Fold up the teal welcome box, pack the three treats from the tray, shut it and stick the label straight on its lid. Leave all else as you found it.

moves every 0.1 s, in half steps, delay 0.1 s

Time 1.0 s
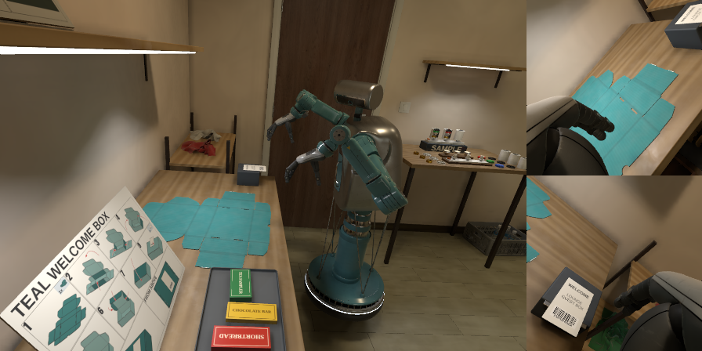C522 R530598610500600500401500517096t515488623i521606624m504606625e567556678 L548610511500600500599500483096t515512623i521394624m504394625e619609483

hold
R500496500 L500496500
R503484499e507484500 L502486501e492496502
R503470499e513468498 L503472499e489488503
R503460499e517454498 L503460499e493472500
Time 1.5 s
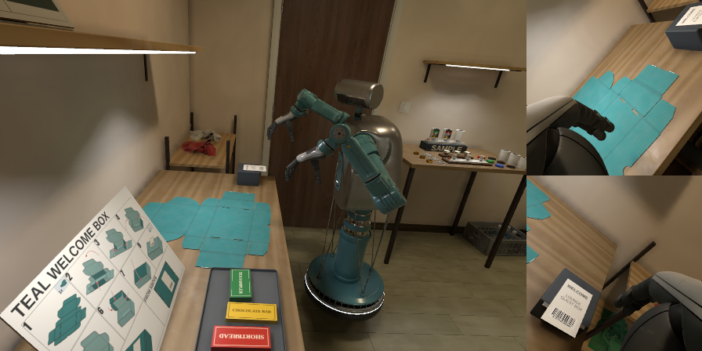C522 R531594610500600500401500517096t515488623i521606624m504606625e568553678 L548606511500600500599500483096t515512623i521394624m504394625e618608483

R503454499e517450498 L503452499500500500500e491462499
R500444500e518446497 L500444500e489454498
R500446500e518448497 L500446500e492452498
R500452500501500503500e515454497 L500454500e498456499
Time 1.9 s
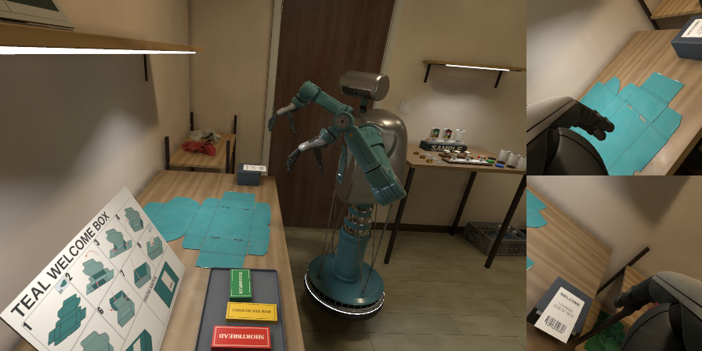C522 R531583610500600500401500517096t515488623i521606624m504606625e572542677 L548595511500600500599500483096t515512623i521394624m504394625e616598483

R500454500e513456498 L500454500e498456499
R500456500500500500500e513454498 L500454500e501456498
R500456500e514452496 L500454500e501454498
R500458500e513454498 L497456501e500458500
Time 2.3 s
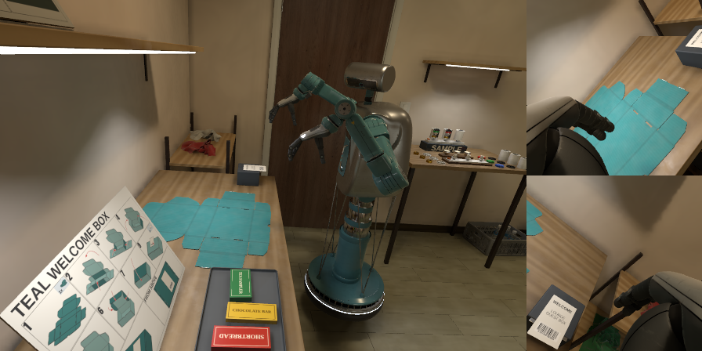C522 R531573610499600500401499517096t515488623i521606624m504606625e575532677 L548585511500600500599500483096t515512623i521394624m504394625e615589483

R497456501e513456498 L497458501e500458500
R497458501e511456497 L500458500e500458500
R500458500e511458497 L500458500e500458500
R500462500e510460499 L500460500e499462502
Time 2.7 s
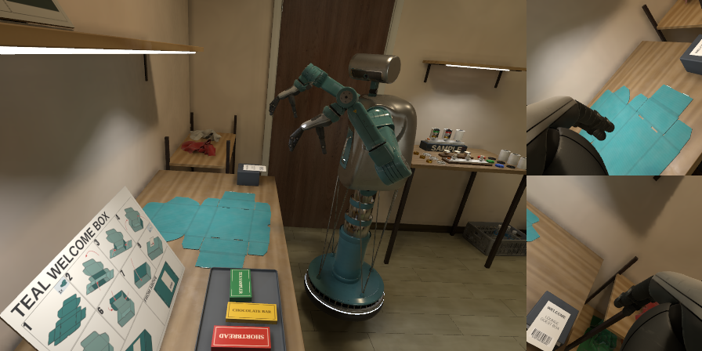C522 R531564610499600500401499517096t515488623i521606624m504606625e577522676 L548576511500600500599500483096t515512623i521394624m504394625e615579483

R498464499e508460498 L497462501e499464502
R497470501e507462500 L497470501e500470504
R497482501e504474500 L500482500e499484506
R499494502498500499500 L500494500e495498504
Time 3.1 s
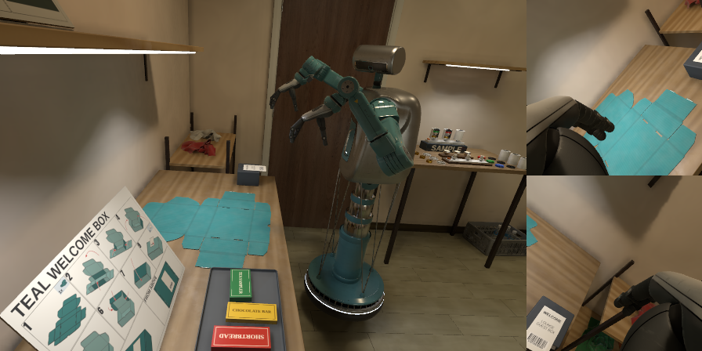C522 R530558610499600500401499517096t515488623i521606624m504606625e579515676 L548570511500600500599500483096t515512623i521394624m504394625e615573483

hold
hold
L500498500
R501498498
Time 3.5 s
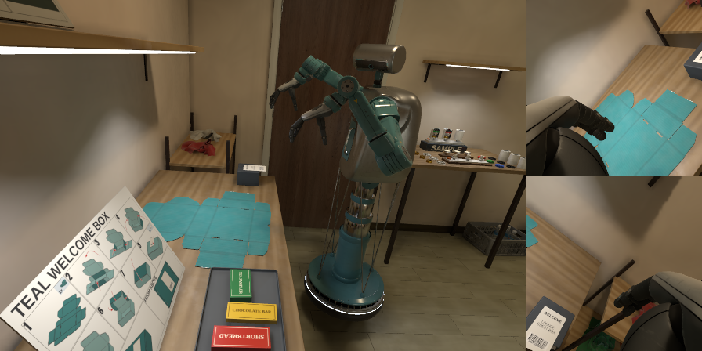C522 R530558610500600499401500517096t515488623i521606624m504606625e579515676 L547570511500600500599500483096t515512623i521394624m504394625e615574484

B500501501
B503505505
B508511511
B513518518
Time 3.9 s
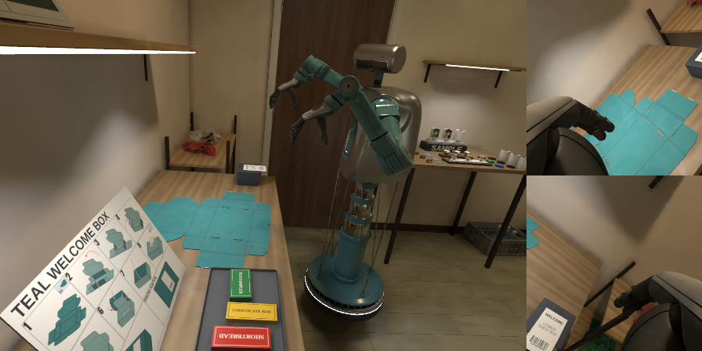C522 R529557607500600499401500515096t515488623i521606624m504606625e576515673 L548569508500600500599500485096t515512623i521394624m504394625e615574481

B518525525
B522532532
B525537537
R499500497 B528542542
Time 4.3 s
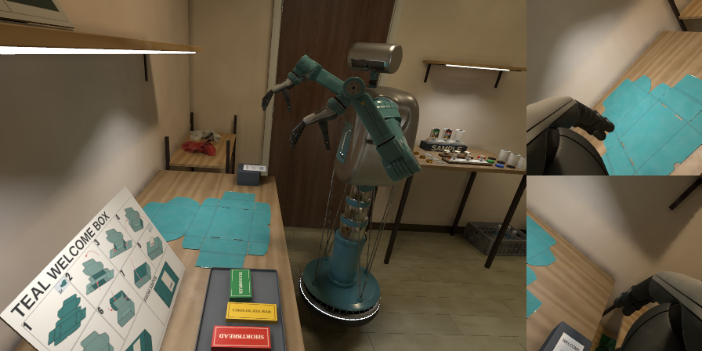C522 R518558583500600499400500506096t515488623i521606624m504606625e559515654 L546570487500600500600500494096t515512623i521394624m504394625e616574467

B531547547
B533551551
B535554554
B536556555
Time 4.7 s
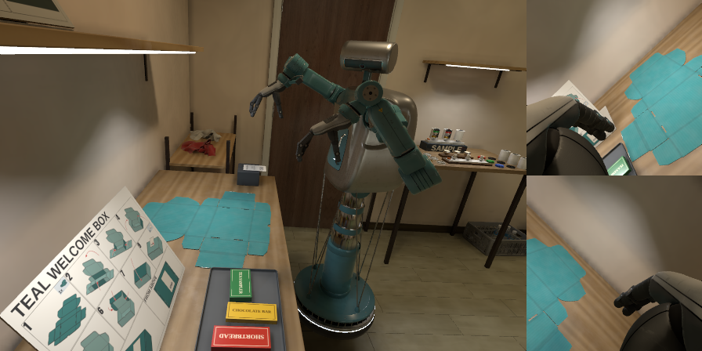C522 R507558543500600499400500490096t515488623i521606624m504606625e536515619 L549570453500600500600500510096t515512623i521394624m504394625e621574443

B537558556
B537558557
B536557557
B535556555
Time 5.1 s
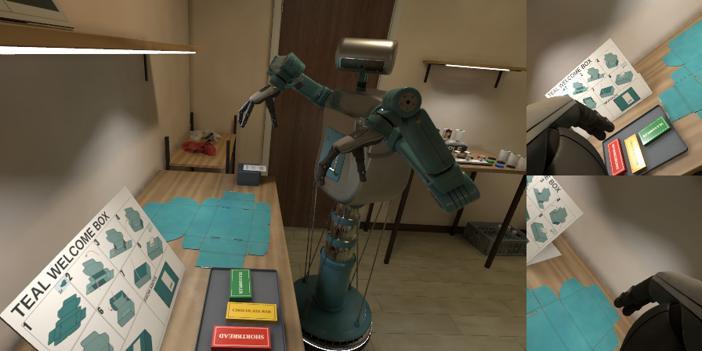C522 R501558496500600500404500473096t515488623i521606624m504606625e517515576 L559570414500600500596500527096t515512623i521394624m504394625e632574418

B534553553
B533550550
B530546546
B527541541
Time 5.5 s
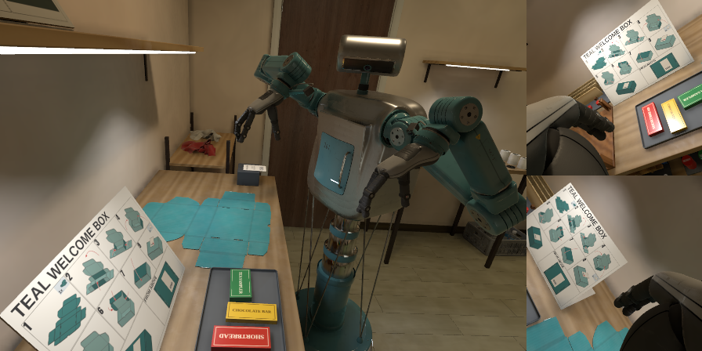C522 R503558454500600500409500458096t515488623i521606624m504606625e506515535 L573570382500600500591500542096t515512623i521394624m504394625e644574397

B524535535
R501498503500500500500 B520529529
B515523523
B511516517
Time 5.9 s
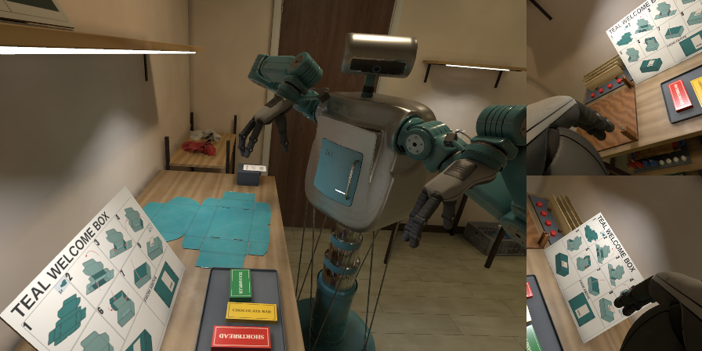C522 R508558428500600500413500450096t515488623i521606624m504606625e503515510 L584570364500600500587500550096t515512623i521394624m504394625e654574385

B507509510
hold
hold
R500500504
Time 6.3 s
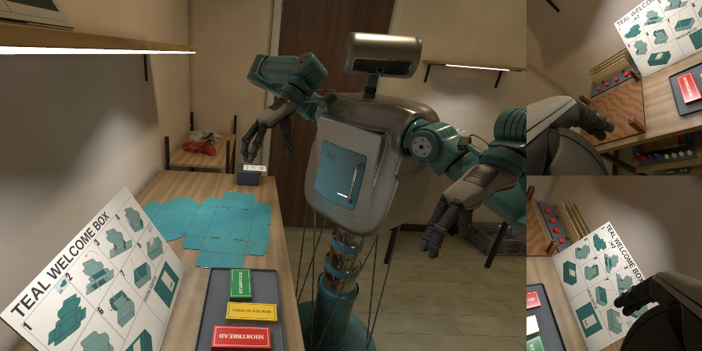C522 R509558424500600500414500448096t515488623i521606624m504606625e503515506 L586570361500600500586500552096t515512623i521394624m504394625e655574384

hold
hold
hold
hold
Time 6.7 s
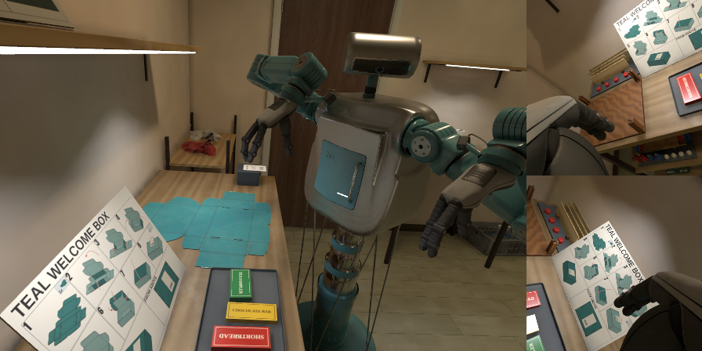C522 R509558425500600500414500448096t515488623i521606624m504606625e503515506 L586570361500600500586500552096t515512623i521394624m504394625e655574384

hold
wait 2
R503502499498502496500
R506508497495504488500
R510514494490506478500e488508509
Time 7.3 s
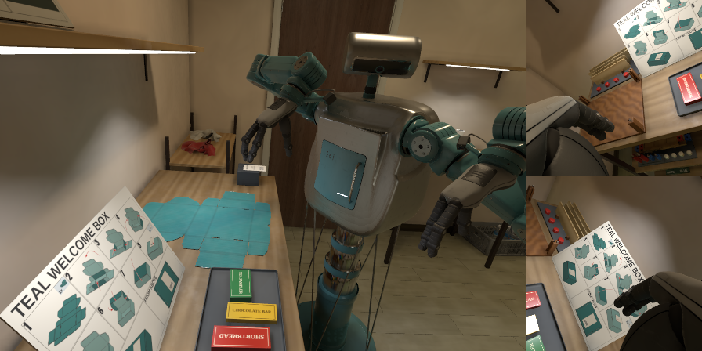C522 R509558424502600499414501449096t515488623i521606624m504606625e502516506 L586570361500600500586500552096t515512623i521394624m504394625e655574384

R516518493487510467500e483512513
R524520491482514455500e476518521
R530520487476520445500e473522523
R533516487476526433500e470526529
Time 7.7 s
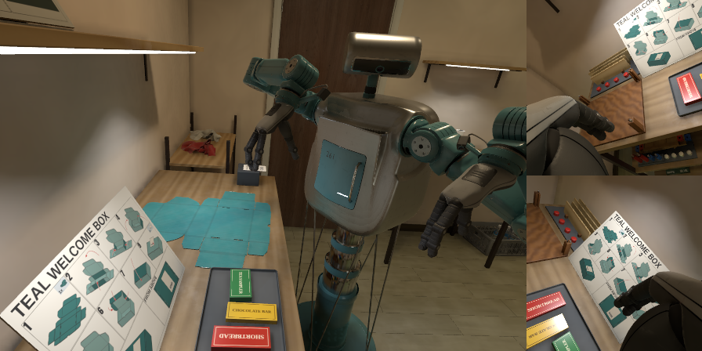C522 R514562422528595486413520455096t515488623i521606624m504606625e497519510 L586570361500600500586500552096t515512623i521394624m504394625e655574384

R535506488476534422500e467532534
R531494486476542410500e463540541
R522480485476550401500e462544545
R508466486481558390500e464546551
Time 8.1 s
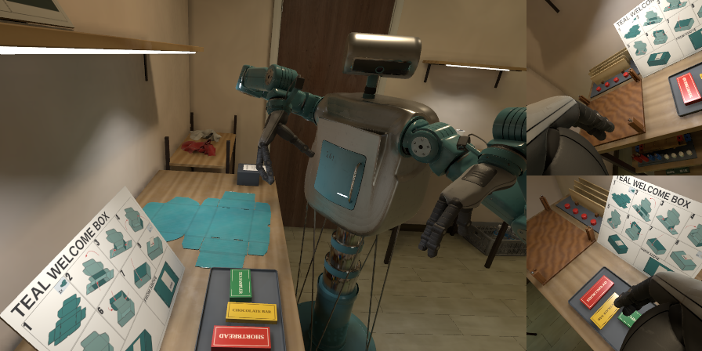C522 R523561418568559457428562471096t515488623i521606624m504606625e490527518 L586570361500600500586500552096t515512623i521394624m504394625e655574384

R488456489485564378500e464552558
R459446490487568370500e468558560
R426446497492572362500e472558565
R392454507495574352500e477558572
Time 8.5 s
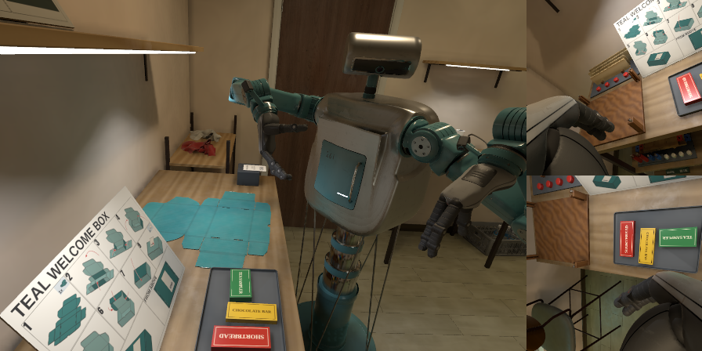C522 R518548414558488420495598481096t515488623i521606624m504606625e483538531 L586570361500600500586500552096t515512623i521394624m504394625e655574384

R362476522498574347500e482558575
R336500540498576344500
R318530559495576340500
R314562582491576340500
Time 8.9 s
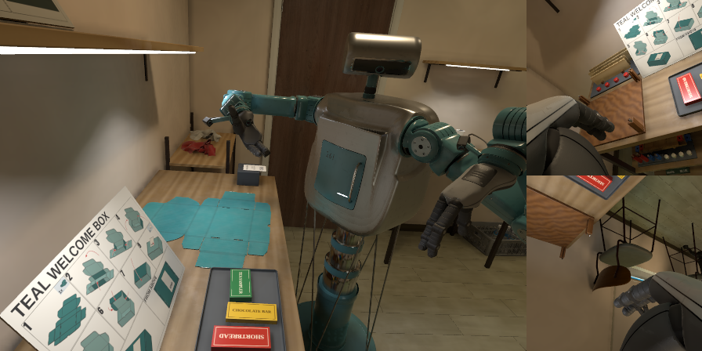C522 R483544420472465411574552457096t515488623i521606624m504606625e481550547 L586570361500600500586500552096t515512623i521394624m504394625e655574384

R319594606487580342500
R337622627484582348500e513538581
R362636644479586356500e517528579
R389638657473590367500e522526575
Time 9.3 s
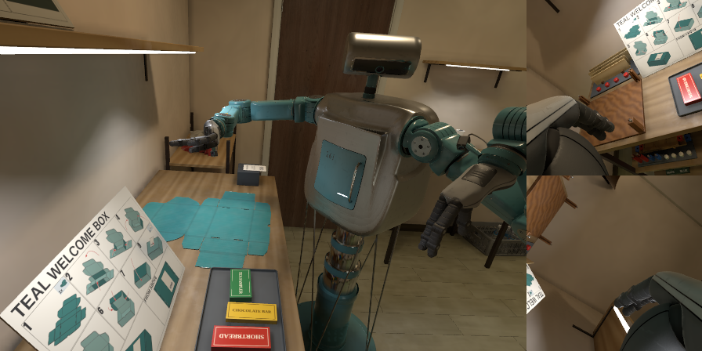C522 R445568446419528448542465416096t515488623i521606624m504606625e484559565 L586570361500600500586500552096t515512623i521394624m504394625e655574383

R417636664470592379500e523516569
R444632669471594393500e525512565
R473624667476596405500e526510559
R497614662478594418500e526506554
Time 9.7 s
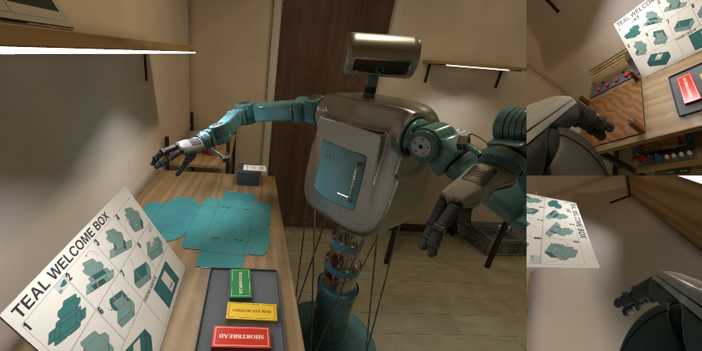C522 R430599483447583484445452432096t515488623i521606624m504606625e489562579 L586570361500600500586500552096t515512623i521394624m504394625e655574384

R516598652483590430500e525500549
R529584641489584443500e523498543
R537566625495576453500
R541552609498568460500
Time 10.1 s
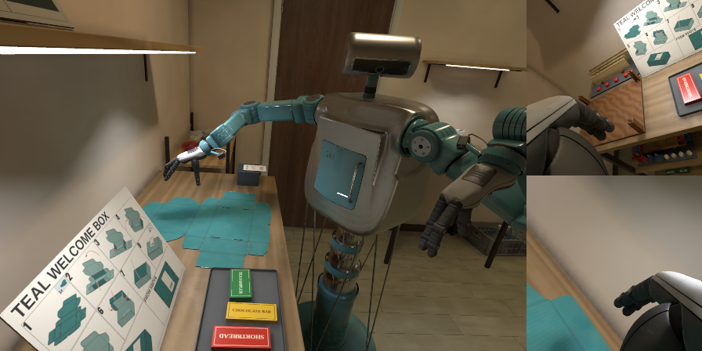C522 R436620515486599495402486489096t515488623i521606624m504606625e495562589 L586570361500600500586500552096t515512623i521394624m504394625e655574384

R539540592500558468500
R536530574502548476500
R529520554503536483500
R521512535504524489500
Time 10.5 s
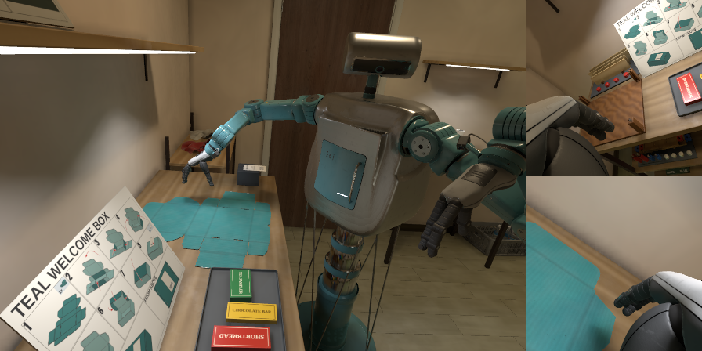C522 R445628534506600495405507530096t515488623i521606624m504606625e498561594 L586570361500600500586500552096t515512623i521394624m504394625e655574384

R512506519503512495500
R505502507501504498500
hold
hold
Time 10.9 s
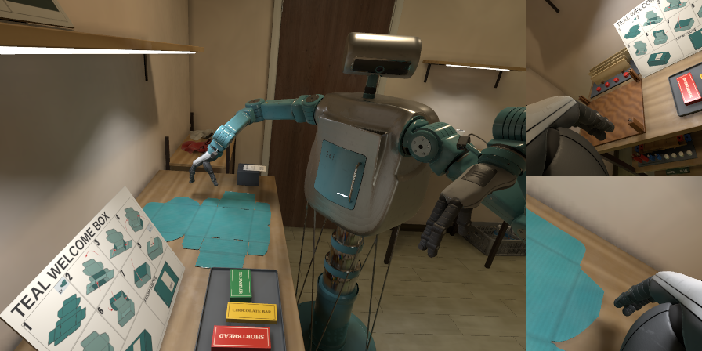C522 R448629538510599496408511538096t515488623i521606624m504606625e499561594 L586570361500600500586500552096t515512623i521394624m504394625e655574384

hold
Rm500498500
Ri498500500m500481499
Ri496500500m500456485
Ri495500500m501444462
Ri496500500m502456455
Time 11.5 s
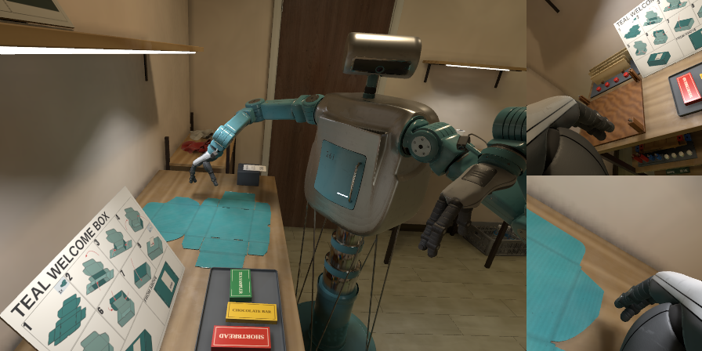C522 R448629538510599496408510538087t515488623i519605624m504575619e498561594 L586570361500600500586500552096t515512623i521394624m504394625e655574384

Rm502479467
Rm501495485
Rm501498493
Ri500497501m500500495 Lm500501500
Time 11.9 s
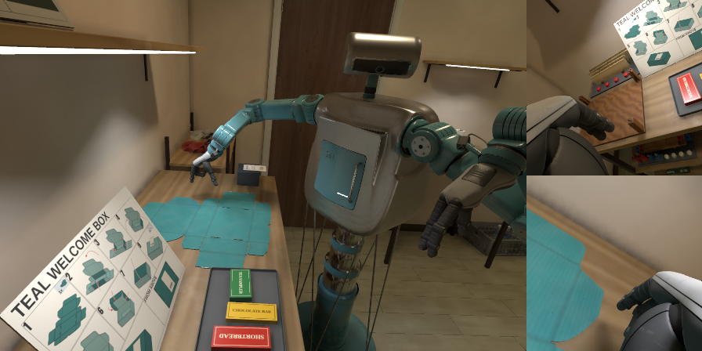C522 R448629538510599496408510538072t515488623i516605624m506544579e498561594 L586570361500600500586500552096t515512623i521394624m504394625e655574384

R488500500t500506501i500489501 L485510519503504502500t500494501i500506501m500506500
R471500502t500511502i500484500 L459524548511508504500t500489501i500511501m500512500
R460502502t500512501i500486496 L440534567518512506500t500489501i500512501m500512500
R458504501t500511499i500488489 L435538573519512507500t500487500i500512500m500512500
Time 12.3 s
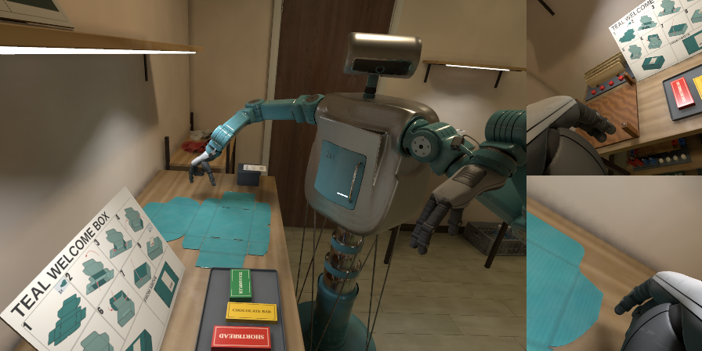C522 R444629538510599496408510538058t515495625i516592625m506544574e497562593 L581573368498600505588499548087t515504624i521403626m504402625e655574383

R458502501t500510494i500488484 L435538573518512508500t500495500i500502500m500501500
R458502501t500511487i500492488 L435538573518512508500t500481500i500511500m500506500
R460502502t500512484i500497493 L435538573519514507500t500497500i500503500
R460504502t499505490i500499497 L435538573518514508500t500490500i500506500m500504500
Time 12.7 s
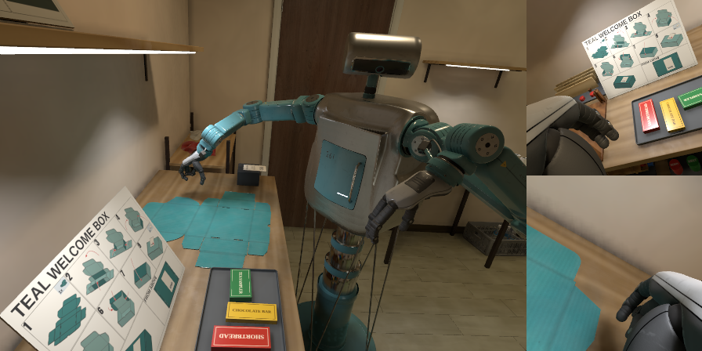C522 R435630539510599496408511538036t516510617i516578609m506544574e495563589 L567581384495598519592497540065t515491625i521413626m504409625e653571381

R460504502t500505493 L438536571517512507500t500505500i500499500m500503500e489454480
R462502501t500502500i500498500m500500499 L441534566517510507500e482460478
R464502502t500501499i500499500m501500500 L443532562517510507500m500501500e459508483
R462506501t500501499i500501500m501500500 L439534566518512508500e435564493
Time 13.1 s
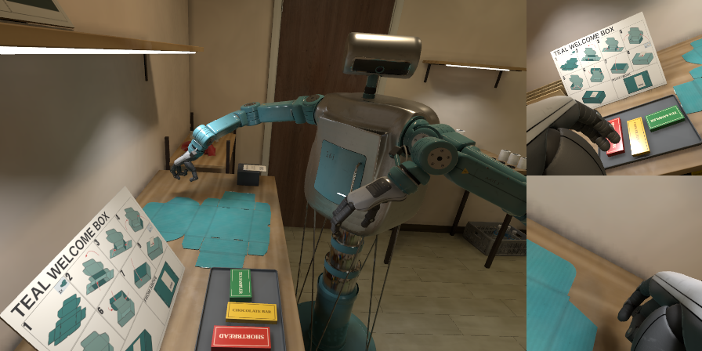C522 R426631539510599496408511538030t516516609i516577608m506544574e493565585 L554589399494595531595496531063t515492625i521414626m504413625e648566377

R462512501i500501500m500500501 L433536572518514508500e420588502
R465520501m499500500 L434538575517514507500e420586511
R471526502 L435538573517512507500
R483534502 L435538573518512508500
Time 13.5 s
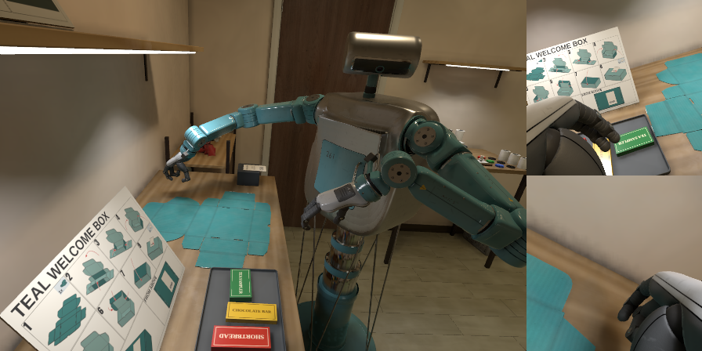C522 R419634539510599496408511538029t515516607i516578608m506544574e490567579 L541596415493590544598498521065t515493625i521414626m504413625e630584379

R490540501 L435538573519512507500
R497542501 L438540572518512506500
R500536500 L438540572517512507500
R502522501 L435538573518512508500
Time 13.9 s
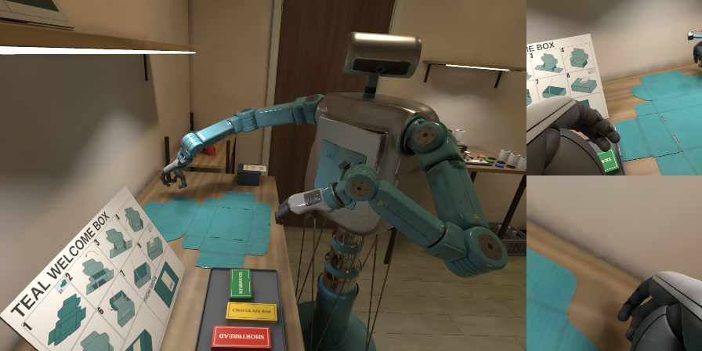C522 R417642539510599496408511538029t516516607i516578608m506544574e490571576 L527605431494583556599499512065t515493625i521414626m504413625e616597387

R500506500 L435538573518512508500
L435538573517512507500
L436540571517512507500
R500500500 L436540571518512506500
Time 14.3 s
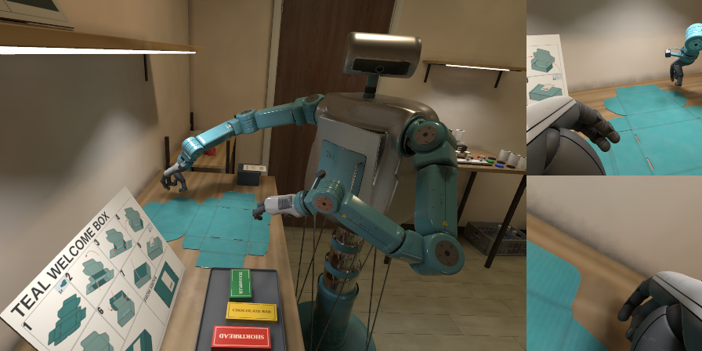C522 R417644540510599496408510538029t516516607i516578608m506544574e490571576 L513612448496574567600504502065t515493625i521414626m504413625e603605398

L435540573519512507500
L435538573518512508500
L436540571517510507500
L438548568519510507500
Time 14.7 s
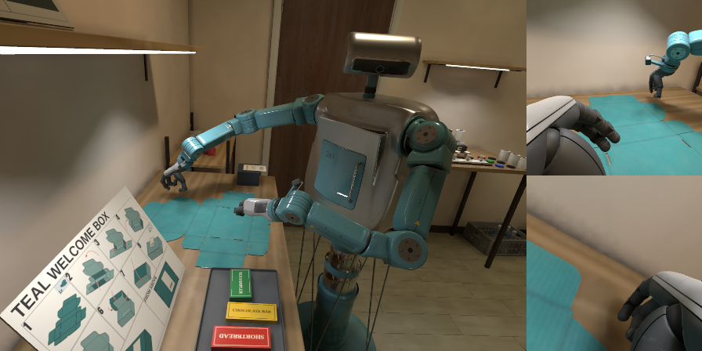C522 R417644540510599496408510538029t516516607i516578608m506544574e490571576 L500621464500564576599508493065t515493625i521414626m504413625e591609410

L445560559522508506500
L466582536523506504500
L483586513521502500500
L494554503513498501500
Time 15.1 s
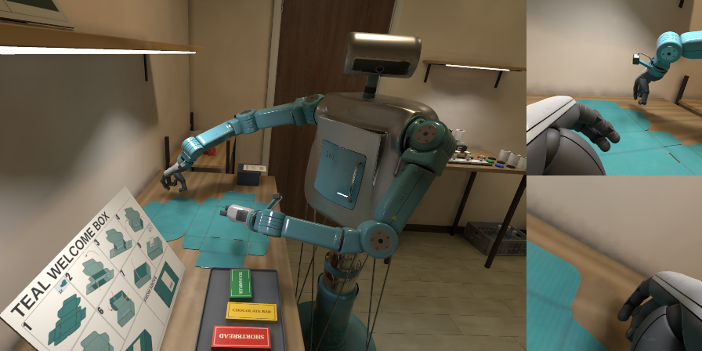C522 R417644540510599496408510538029t516516607i516578608m506544574e490571576 L490635475503551586599512489065t515493625i521414626m504413625e583611424

L499518502
hold
L501500498498500499500
hold
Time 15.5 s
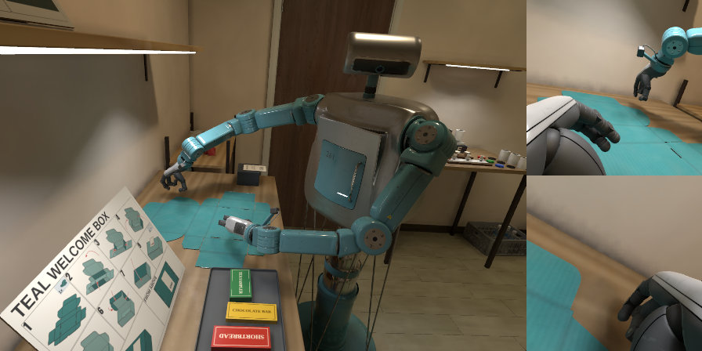C522 R417644540510599496408510538029t516516607i516578608m506544574e490571576 L490639475502548588599513490065t515493625i521414626m504413625e583611425

hold
R500510500 L500532500
R500520500 L501560498
R500526500 L500554500
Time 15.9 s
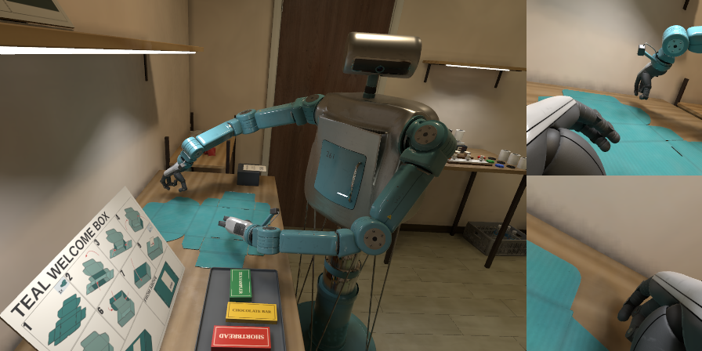C522 R417645539510599496408510538029t516516607i516578608m506544574e490572575 L490643475503548588599513490065t515493625i521414626m504413625e582611427

R500524500 L500532500
R501524498 L500522500e493496500
R500524500e497504489 L500518500e493496496
R500516500 L503516499
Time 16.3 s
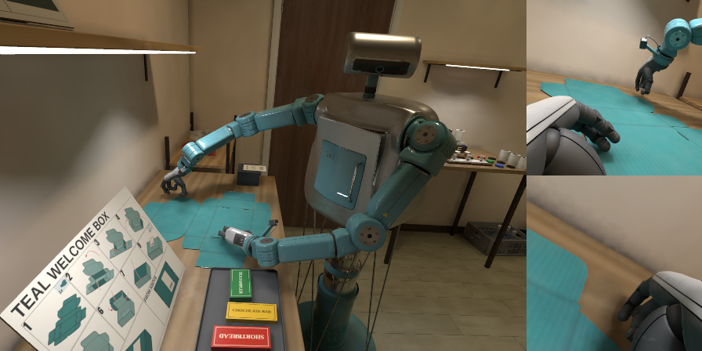C522 R417650539510599496408510538029t516516607i516578608m506544574e490574573 L490650475502548588599513490065t518493625i521414626m505413625e580611428

Lt496499499
L502512501t494499499m498500500
hold
Lt492500500
Lt492499500m497500501
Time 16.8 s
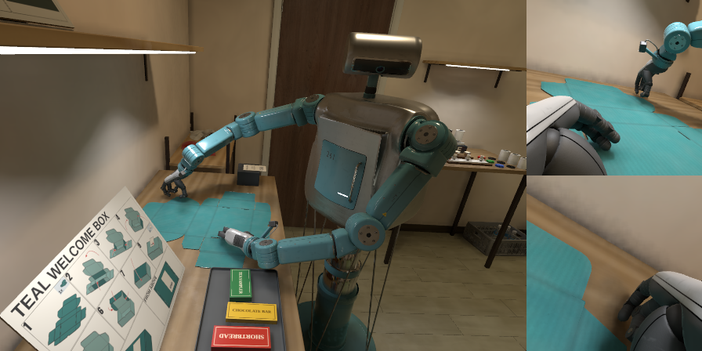C522 R417651539510599496408510538029t516516607i516578608m506544574e490574573 L490650475502547588599514490065t519494624i521414626m505414625e580610428

Lt491499500
Lt490499500m497500501
R497502501 Lt490498500
Lt489498500
Lt489498499m497499500
Lt492499499m498500500
Lt496495500i500502500m499501500
R498508499 Lt497491500i500506500m500503500
R501520498 Lt497490500
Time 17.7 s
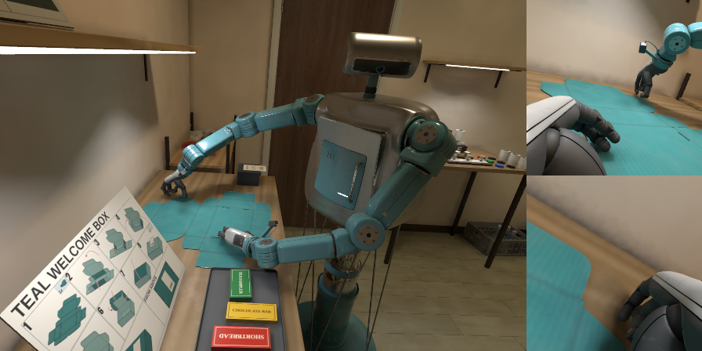C522 R417652540509599496408510538029t516516607i516578608m506544574e490574573 L490650475502547588599513490064t518494625i521414626m505414625e579610428

R506524497 L502512501t497493500i500503500m499502500
R515514495 Lt497496500m498505500
R518508492 Lt497498500i500499500m498504500
R520508493 Lt497499500i500498500
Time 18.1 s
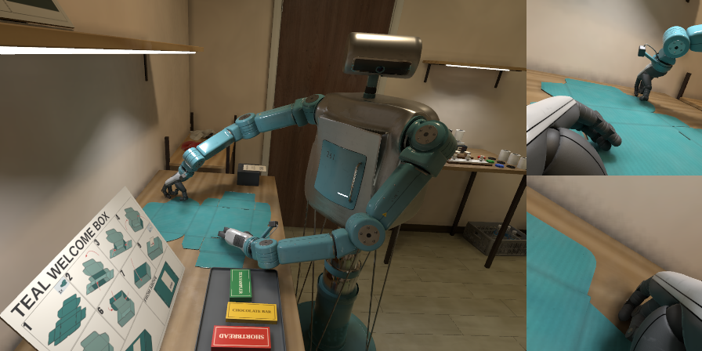C522 R419654539509600496408510538029t516516607i516578607m506544574e491575573 L490650475502548588599514490058t519490625i521419626m506414625e579610428

R515508495 Lt497500500
Ri500499501
R505500499 Lt497500500i500499500m498503500
R505488499 L503510502t497501500
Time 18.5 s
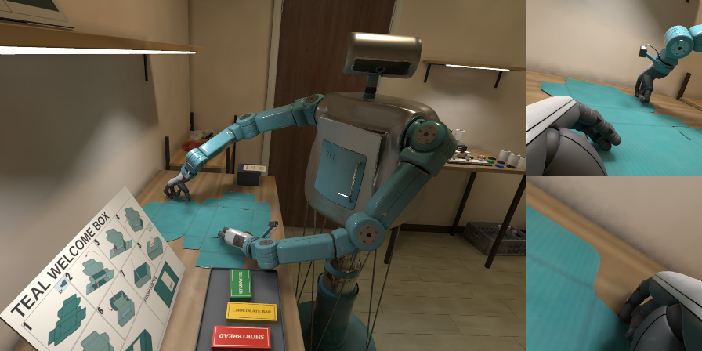C522 R421654538509600496408509538030t516516607i516579607m506544574e491575574 L490650475502548588599514490059t519490625i521417626m506414625e579610428

R505474499
R505462499i500497500
R510456499i500496499
R515450497i501495499
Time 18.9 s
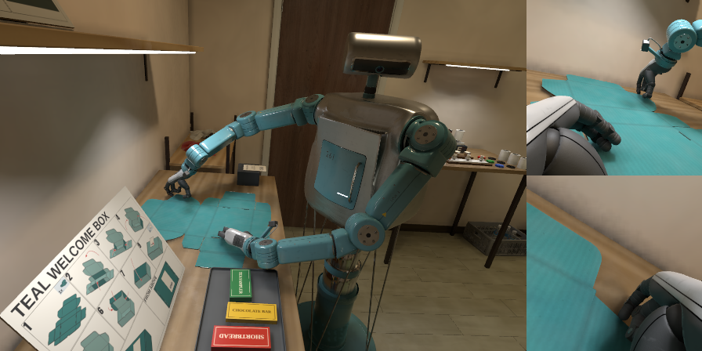C522 R422648538509599496408510538030t516516607i515580609m506544574e491572578 L490650475502548588599514490060t518491625i521417626m506414625e580611428

R523444497
R531444495i501494498
R538448494i501493498
R542454492i501492497 Li500499500
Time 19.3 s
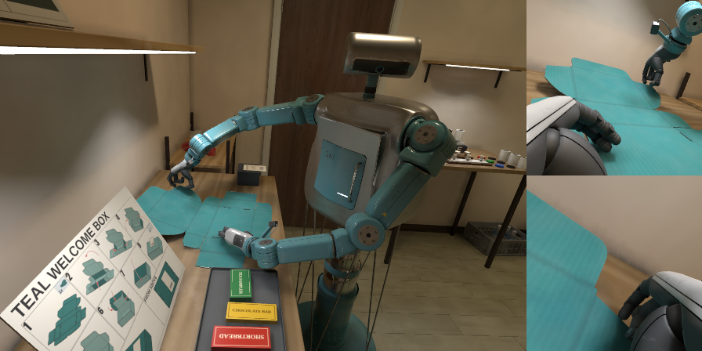C522 R426637538509600496408510538031t516516607i515581609m506544574e493566584 L490650475503548588599514490061t518492625i521417626m506416625e580611428

R546460492i501491497
R552466490i501490497
R557472489i502488497
R559478490
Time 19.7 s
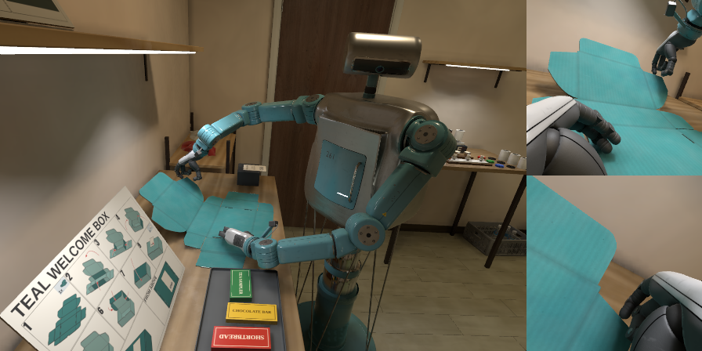C522 R436627538508600496408509538030t516516607i516579607m506544574e496563590 L490650475503548588599514490062t518494625i521416626m506418625e580610428

R523492500i500499500
R473514503i499505502e491500488
R439536502i499506502e481510468
R432546502
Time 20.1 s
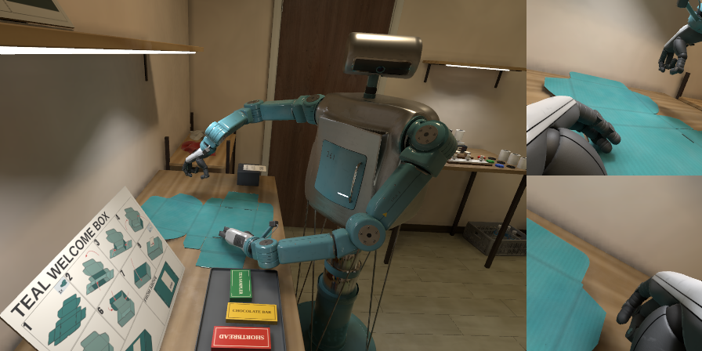C522 R437628537509599496408510538028t516516607i516574607m506544574e495563588 L490650475503548588599514490062t518494625i521416626m506417625e580611428

R441550506500492500500
R453546510500476500500
R457538514500466500500
R460530518500462500500
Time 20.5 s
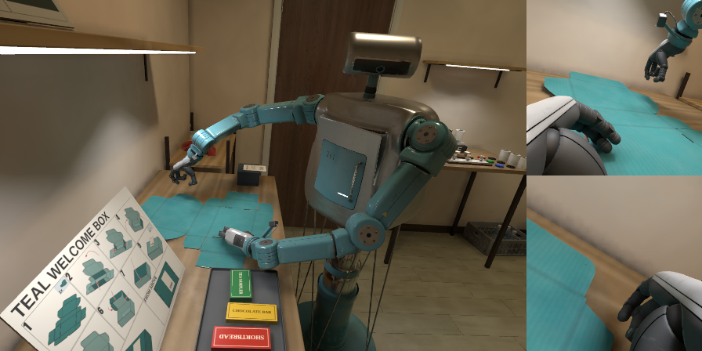C522 R426637538511599497404511527029t516516607i516577607m506544574e493566584 L490650475502548588599514490062t518493625i521416626m506417625e580610428

R467522518499462502500
R479516513499462502500
R487512511499462502500
R490512510499462502500
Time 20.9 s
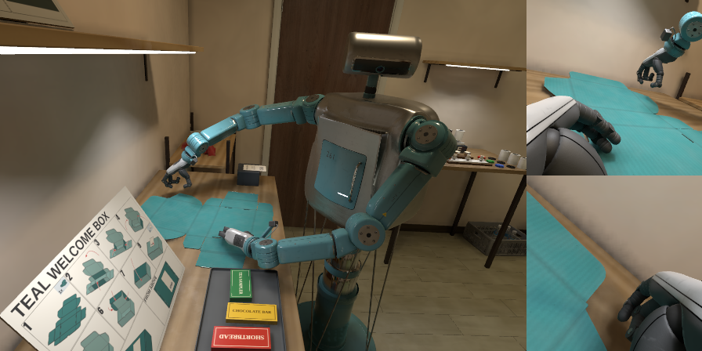C522 R420642542511599500401511500029t516516607i516577607m506544574e494567585 L490650475502548588599514490062t518493625i521416626m506417625e580610428

R490512510500462500500
R490510510500462500500
R491510508501462498500
R491512508502462497500
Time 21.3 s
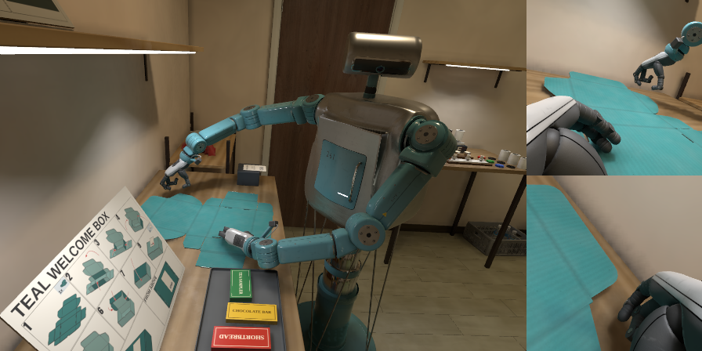C522 R418644544510599503405511472029t516516607i516577607m506544574e494568585 L490650475502548588599514490062t518493625i521416626m506417625e580610428

R493514505502462497500
R494516506502462497500
R496516507503462495500
R497516505504462493500
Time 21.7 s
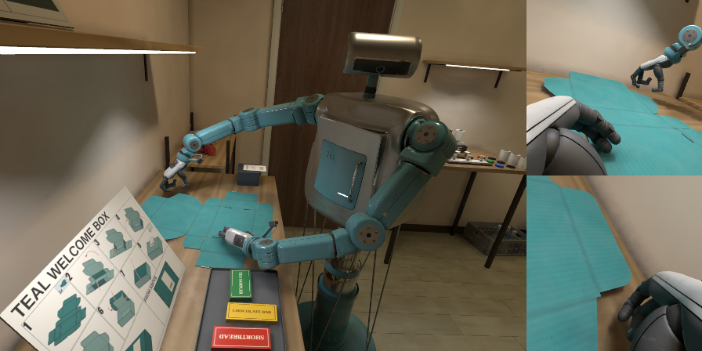C522 R417647546512599507416514447029t516516607i516577607m506544574e492571580 L490650475502548588599514490062t519493625i521416626m506417625e580610428

R496512502503470495500
R497506501502484497500
hold
hold
